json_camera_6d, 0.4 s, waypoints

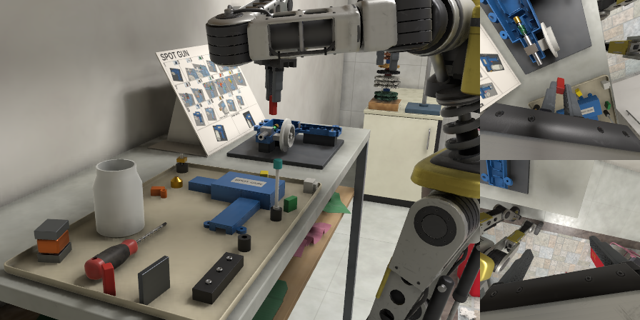R 435 -286 1428, -1 95 31, -4 -31 95, 110. L 80 -153 1154, -1 95 30, 51 27 -82, 15. Base. Camera 391, 1 -95 -31
{"right": {"position": [0.435, -0.286, 1.428], "rotation": [-0.999, 0.006, -0.039, -0.039, -0.314, 0.949], "gripper": 0.110}, "left": {"position": [0.080, -0.153, 1.154], "rotation": [0.862, -0.144, 0.487, 0.507, 0.266, -0.820], "gripper": 0.015}, "base": [0.000, 0.000, 0.000]}

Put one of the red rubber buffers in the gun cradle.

{"right": {"position": [0.435, -0.287, 1.428], "rotation": [-0.999, 0.005, -0.039, -0.039, -0.313, 0.949], "gripper": 0.110}, "left": {"position": [0.104, -0.165, 1.228], "rotation": [1.000, 0.007, 0.007, 0.004, 0.304, -0.953], "gripper": 0.011}, "base": [0.000, 0.000, 0.000]}
